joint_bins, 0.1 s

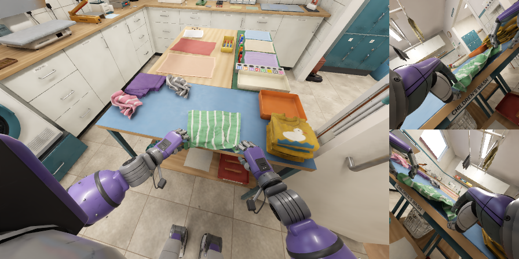R joints -6 32 -17 126 1 -19 21, 387 -112 24, 56 26 -79, 72 33 61, 27, tips 15 27 124, 21 68 125, 4 69 125, -12 65 122. L joints -2 41 -24 126 -19 -19 46, 390 118 23, 56 -26 -79, -71 34 -61, 24, tips 15 -27 124, 21 -67 126, 4 -65 125, -13 -66 122. Torso joints 496. Base. Camera 121 16 500, 58 13 -80, 21 -98 0

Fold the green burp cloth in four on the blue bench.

125 131 131 129 129 130 129 81 128 128 128 128 128 128 128 128 128 128 128 128 124 130 132 129 128 131 129 84 128 127 128 128 128 128 128 128 128 128 128 128 128 128 128 128
